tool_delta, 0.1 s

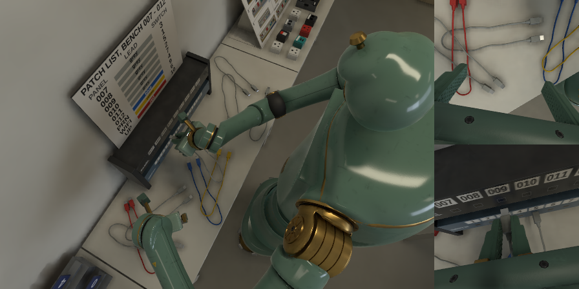R -156 821 391, -63 70 33, 47 0 88, 14. L -173 820 105, -7 97 22, 96 0 30, 110. Base. Camera 998, -2 91 41, 100 2 0

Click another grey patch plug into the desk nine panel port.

R503499505500500500486 L500500500 B500500500
